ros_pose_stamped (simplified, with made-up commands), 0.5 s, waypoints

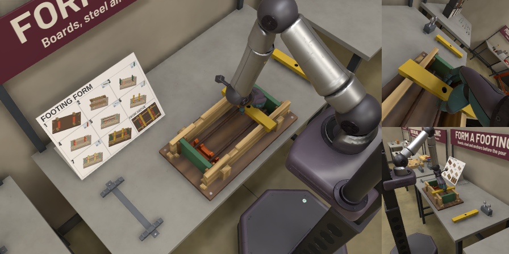R 415 -14 936, 1 1 -100, 1 -100 -1, 49, tips 15 15 124, 23 79 125, 7 79 125, -10 41 65, -22 40 59. Base. Camera -46 713 2154, 38 -35 -85, -69 -72 -1
pose: {position: {x: 0.4151, y: -0.0139, z: 0.9357}, orientation: {x: -1.000, y: -0.006, z: -0.007, w: 0.004}}
gripper: {position: 0.0490}
thumb: {thumb_x: 0.0151, thumb_y: 0.0146, thumb_z: 0.1243}
index: {index_x: 0.0234, index_y: 0.0786, index_z: 0.1253}
middle: {middle_x: 0.0066, middle_y: 0.0786, middle_z: 0.1251}
ring: {ring_x: -0.0098, ring_y: 0.0409, ring_z: 0.0655}
little: {little_x: -0.0215, little_y: 0.0396, little_z: 0.0585}
base: {forward: 0.0000, left: 0.0000, turn_left: 0.000}

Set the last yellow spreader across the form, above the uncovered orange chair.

pose: {position: {x: 0.4210, y: -0.0920, z: 0.9823}, orientation: {x: -1.000, y: -0.010, z: -0.007, w: 0.004}}
gripper: {position: 0.0487}
thumb: {thumb_x: 0.0149, thumb_y: 0.0141, thumb_z: 0.1243}
index: {index_x: 0.0233, index_y: 0.0784, index_z: 0.1252}
middle: {middle_x: 0.0067, middle_y: 0.0787, middle_z: 0.1251}
ring: {ring_x: -0.0098, ring_y: 0.0400, ring_z: 0.0659}
little: {little_x: -0.0212, little_y: 0.0386, little_z: 0.0599}
